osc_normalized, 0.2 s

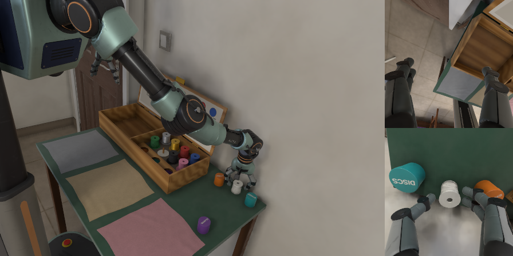R 423 -612 41, 17 0 -99, -1 100 0, 52, tips 0 -35 145, 12 34 147, -12 34 147. L 559 188 258, 0 0 -100, 0 -100 0, 126, tips 0 75 145, 12 -74 147, -12 -74 147. Base. Camera -405 -691 736, 81 31 -50, 42 -90 13

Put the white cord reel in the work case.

[0.006, 0.003, 0.007, 0.000, 0.000, 0.000, 0.17, 0.000, 0.000, 0.000, 0.000, 0.000, 0.000, 0.000, 0.000, 0.000, 0.000, 0.000, 0.000, 0.000, 0.000, 0.000, -1.00, 0.000, 0.000, 0.000, 0.000, 0.000, 0.000, 0.000, 0.000, 0.000, 0.000, 0.000, 0.000]
